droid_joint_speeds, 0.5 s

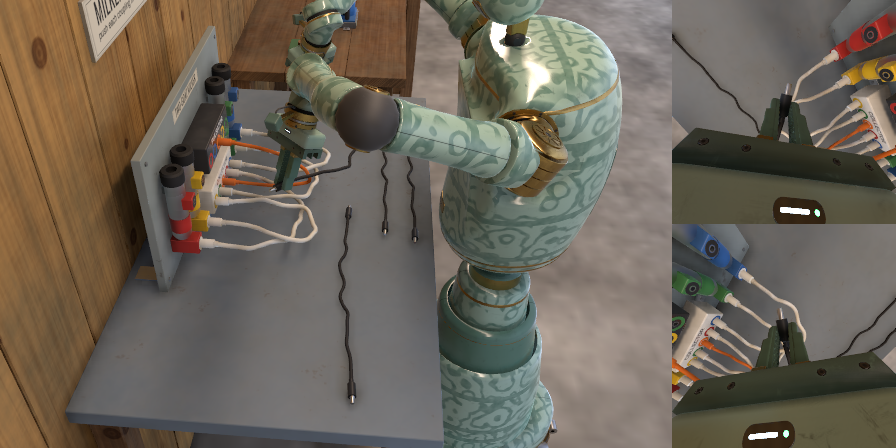R joints 128 44 -120 114 -122 99 -101, 484 -259 236, 25 -26 -93, -69 -72 1, 14. L joints 123 24 -113 106 -118 101 -90, 484 133 234, 25 25 -94, 69 -73 -1, 14. Torso joints 350. Base. Camera 339 1166 983, 3 -77 -64, -100 -5 1

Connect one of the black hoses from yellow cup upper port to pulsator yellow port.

[-0.21, -0.44, 0.19, -0.48, 0.19, -0.38, -0.72, 1.00, -0.13, -0.11, 0.05, -0.45, 0.11, -0.44, -1.04, 1.00, 0.000, 0.000, 0.000, 0.000]
